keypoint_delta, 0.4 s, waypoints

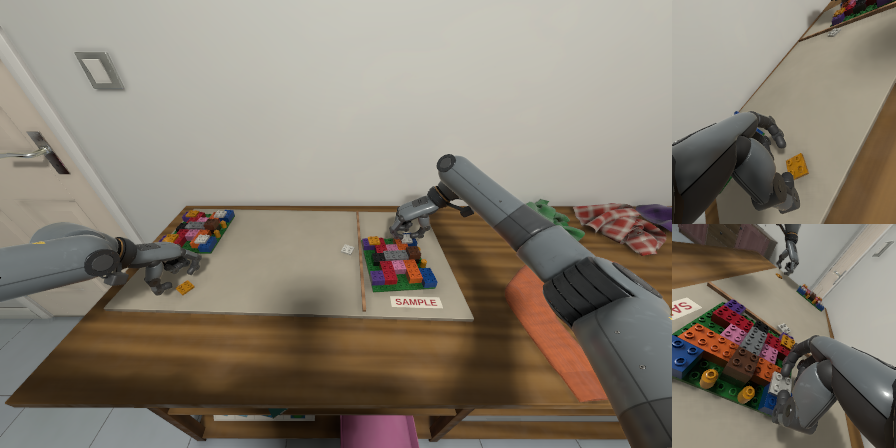R 208 462 533, -4 100 -1, -99 -4 9, 9, tips 17 29 107, 26 64 109, 6 44 75, -13 40 66. L -385 463 377, 0 100 0, -44 0 -90, 21, tips 17 -20 107, 26 -73 109, 6 -44 75, -13 -40 67. Base. Head 3 38. Camera 506, 0 61 79, 100 0 0

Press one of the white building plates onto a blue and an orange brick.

R501515500504499498496499499t500500501i500500500m500500500r500500501 L500500500t500500500i500500499m500500500r500500499
